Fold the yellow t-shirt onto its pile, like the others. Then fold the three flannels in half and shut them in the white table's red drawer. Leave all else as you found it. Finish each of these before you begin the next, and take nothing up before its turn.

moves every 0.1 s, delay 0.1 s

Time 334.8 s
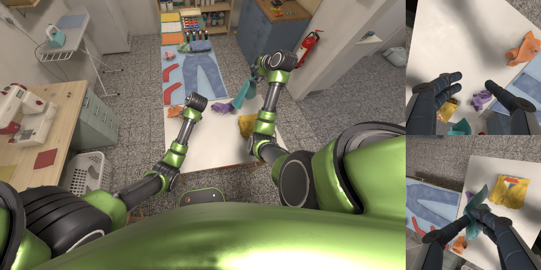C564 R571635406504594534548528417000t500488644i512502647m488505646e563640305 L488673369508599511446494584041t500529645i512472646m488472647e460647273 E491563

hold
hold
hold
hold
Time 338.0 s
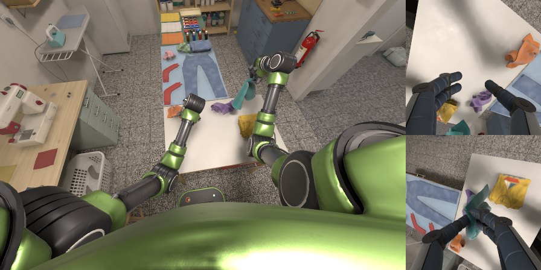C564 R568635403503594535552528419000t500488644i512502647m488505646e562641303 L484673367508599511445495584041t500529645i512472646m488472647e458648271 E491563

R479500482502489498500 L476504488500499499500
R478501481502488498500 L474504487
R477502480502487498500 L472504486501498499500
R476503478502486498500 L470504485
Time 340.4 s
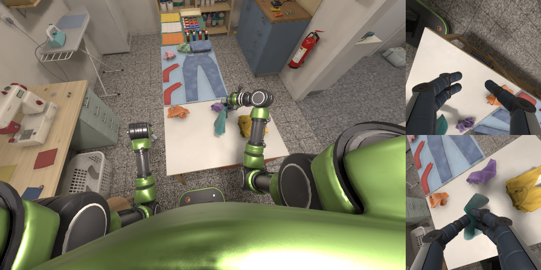C563 R534654372486589544596524482000t500488644i512502647m488504646e554654272 L424684340509599514437494578041t500529645i512472646m488472647e443656237 E491563

R484520498498498498500 L477504489
R483521498498498498500 L480503490
R482523498498497498500 L483502491
R480524498498497498500 L488501493
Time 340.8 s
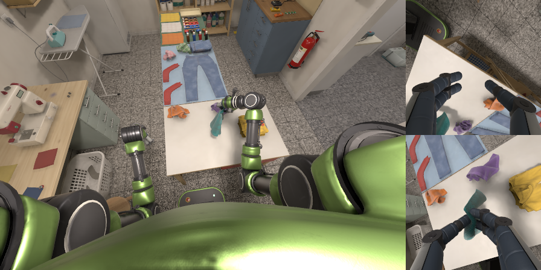C564 R529661372487590541596521484000t500488644i512502647m488504646e553655270 L417686336509599515436495577041t500529645i512472646m488472647e444656235 E491563

R479525498498497498500
R478526498498498498500
R476527498497498498500
R475529498497498498500
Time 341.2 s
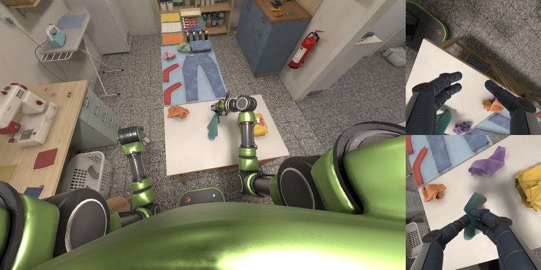C563 R523669372488591539597519486000t500488644i512502647m488504646e552655268 L414686335509599515436495577041t500529645i512472646m488472647e444656234 E491563

R474529498497498498500
R473531497497498498500
R473531497496499497500
R472532497496499497500
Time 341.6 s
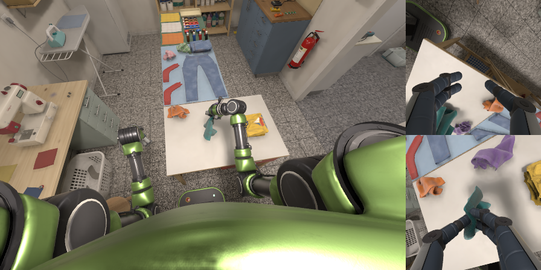C564 R514679371490593535598516487000t500488644i512502647m488504646e550655268 L414686335509599515436495577041t500529645i512472646m488472647e444656234 E491563

R471532498497499497500
R470532497497498498500
R469532497497498498500
R469531497496498498500
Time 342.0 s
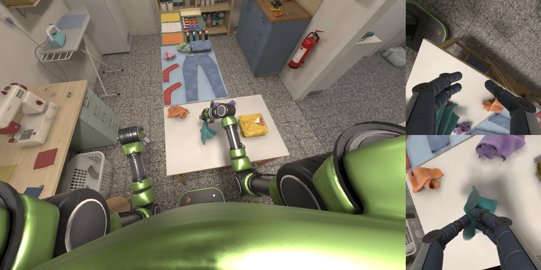C564 R505689371493595531599512488000t500488644i512502647m488504646e548655269 L414686335509599515436495577041t500529645i512472646m488472647e444656234 E491563

R469531497496498497500
R469531497496498497500
R468530497497498497500
R468528497497499497500
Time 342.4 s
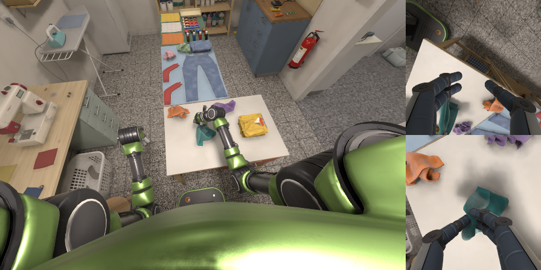C564 R495700370495596527599508489000t500488644i512502647m488504646e546654272 L414686335509599515436495577041t500529645i512472646m488472647e444656234 E491563

R469527497497499497500
R469525496497499497500
R469525496497498496500
R469523496497498496500
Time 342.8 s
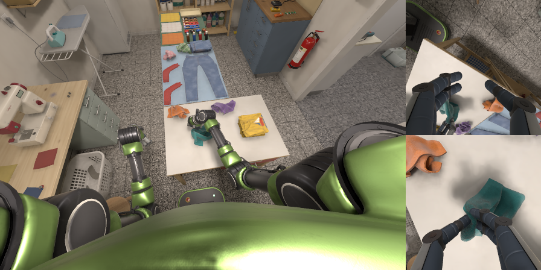C564 R485709369499597523599504490000t500489644i512502647m488504646e542653276 L414686335509599515436495576041t500529645i512472646m488472647e444656234 E491563

R470522496497498496500
R471521497497498497500
R472520497498498497500
R473519497498498497500
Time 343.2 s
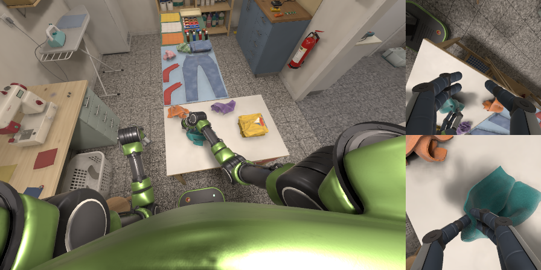C564 R475716368503598520600499492000t500489644i512502647m488504646e536650281 L414686335509599515436495576041t500529645i512472646m488472647e444656234 E491563

R474517497498499497500
R475515496498499497500
R477514496498499497500
R478513497498499497500
